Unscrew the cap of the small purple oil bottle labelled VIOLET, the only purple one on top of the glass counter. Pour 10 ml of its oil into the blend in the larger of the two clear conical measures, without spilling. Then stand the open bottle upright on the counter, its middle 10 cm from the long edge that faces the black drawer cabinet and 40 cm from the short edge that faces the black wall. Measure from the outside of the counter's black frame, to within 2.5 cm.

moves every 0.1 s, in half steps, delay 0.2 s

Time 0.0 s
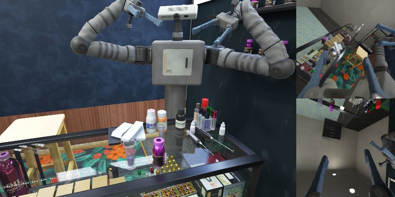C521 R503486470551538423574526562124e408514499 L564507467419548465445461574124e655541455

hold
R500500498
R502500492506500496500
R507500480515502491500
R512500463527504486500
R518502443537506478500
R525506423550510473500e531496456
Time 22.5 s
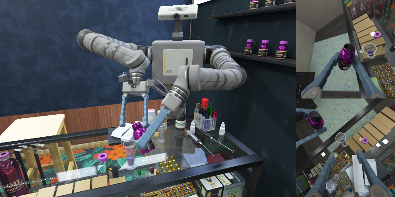C521 R484583399494587450404509527077e425506481 L493578360439567457504556583041e595547442

L500506500498502498500
L496516502496504496500
L492532504490510493500
L486544505487514491500
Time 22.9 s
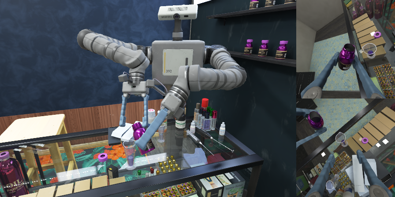C521 R484583399494587450404509527077e425506481 L493578360439567457505557582041e595547442

L484556507483520487500
L480558507479522485500
L477548509477524485500e482524507
L478532507477526483500e482516507
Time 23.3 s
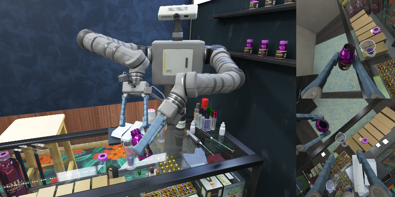C521 R484584399494587450404509527077e425506481 L490587361439567457517564575041e593550443

L480516505477528483500
L482502503475528482500
L484494503475528482500
L484490505475526482500
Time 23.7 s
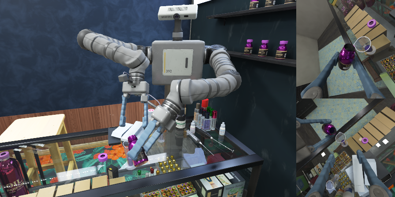C521 R484584399494587450404509527077e425506481 L487590362439567457531569565041e590552444

L486490505477526483500
L486492503479524485500
L488492501481520487500
L490494501485518489500
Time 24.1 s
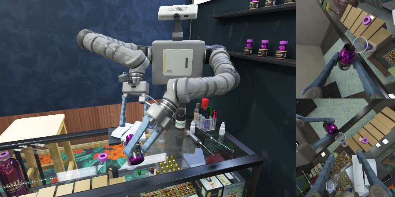C521 R484583399494587450404509527077e425506481 L485588363439567457546573550041e588550444

L494496502489512491500
L496496500492508496500
L498498500
hold
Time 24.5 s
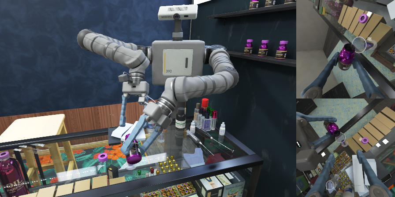C521 R484583399494587450404509527077e425506481 L484588363439567457553574541041e587549444

L500500500498502500500
L500500500
hold
hold
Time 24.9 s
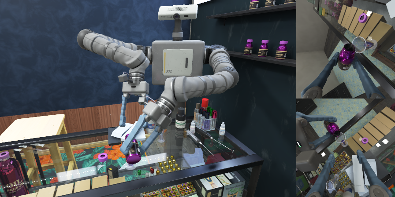C521 R484583399494587450404509527077e425506481 L483588363439567457554575540041e588549444

hold
hold
hold
hold
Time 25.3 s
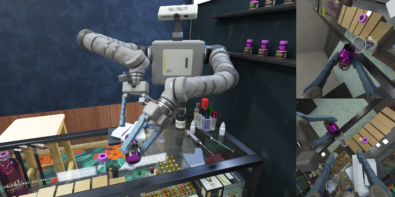C521 R484583399494587450404509527077e425506481 L483588363439567457554575539041e588549444

hold
hold
hold
hold
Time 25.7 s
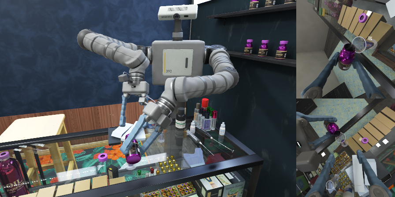C521 R484583399494587450404509527077e425506481 L483588363439567457554575539041e588549444

hold
hold
hold
hold
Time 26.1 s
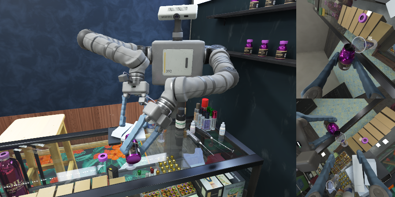C521 R484583399494587450404509527077e425506481 L483588363439567457554575539041e588549444

hold
hold
hold
hold
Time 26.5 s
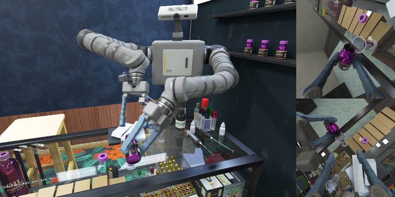C521 R484583399494587450404509527077e425506481 L483588363439567457554575539041e588549444

hold
hold
hold
hold
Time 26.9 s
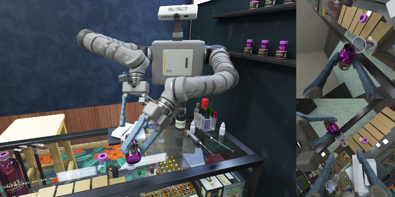C521 R484583399494587450404509527077e425506481 L483588363439567457554575539041e588549444

hold
hold
hold
hold
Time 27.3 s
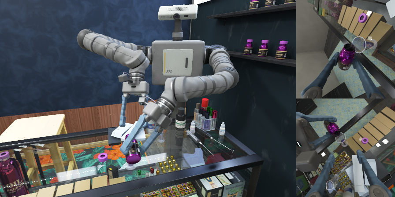C521 R484583399494587450404509527077e425506481 L483588363439567457554575539041e588549444

hold
hold
hold
hold
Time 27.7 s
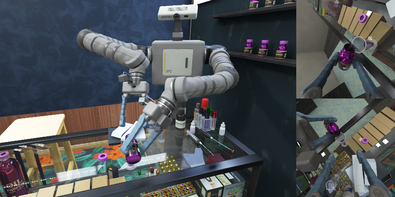C521 R484583399494587450404509527077e425506481 L483588363439567457554575539041e588549444

hold
hold
hold
hold
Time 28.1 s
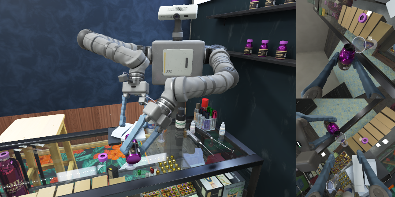C521 R484583399494587450404509527077e425506481 L483588363439567457554575539041e588549444

hold
hold
hold
hold
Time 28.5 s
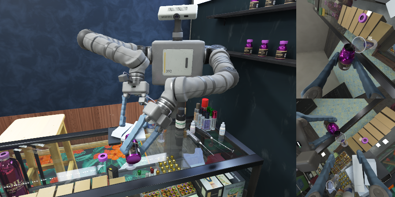C521 R484583399494587450404509527077e425506481 L483588363439567457554575539041e588549444

hold
hold
hold
hold
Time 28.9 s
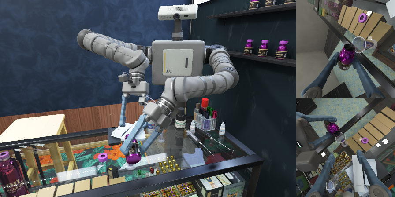C521 R484583399494587450404509527077e425506481 L483588363439567457554575539041e588549444

hold
hold
hold
hold
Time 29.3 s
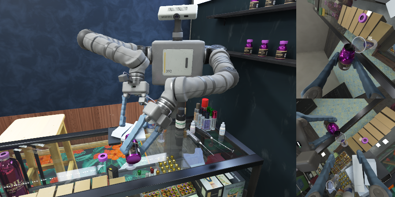C521 R484583399494587450404509527077e425506481 L483588363439567457554575539041e588549444

hold
hold
hold
hold
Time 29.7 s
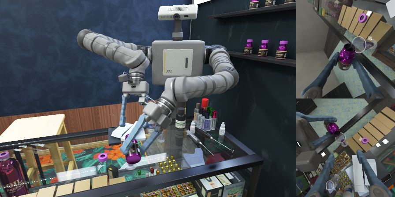C521 R484583399494587450404509527077e425506481 L483588363439567457554575539041e588549444

hold
hold
hold
hold
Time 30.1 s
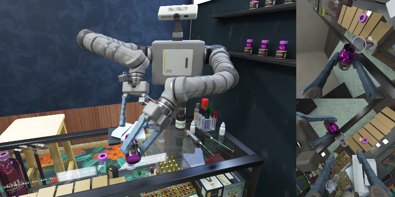C521 R484583399494587450404509527077e425506481 L483588363439567457554575539041e588549444

hold
hold
hold
hold
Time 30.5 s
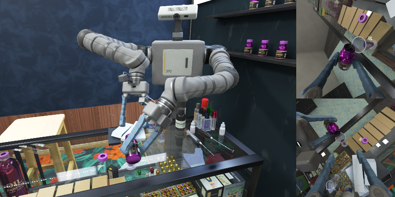C521 R484583399494587450404509527077e425506481 L483588363439567457554575539041e588549444

hold
hold
hold
hold
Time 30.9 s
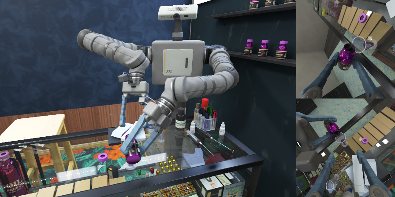C521 R484583399494587450404509527077e425506481 L483588363439567457554575539041e588549444

hold
hold
hold
hold
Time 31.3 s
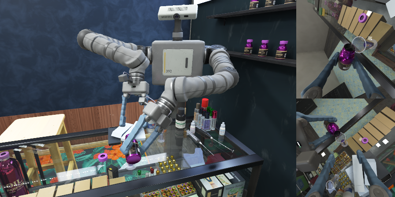C521 R484583399494587450404509527077e425506481 L483588363439567457554575539041e588549444

hold
hold
hold
hold
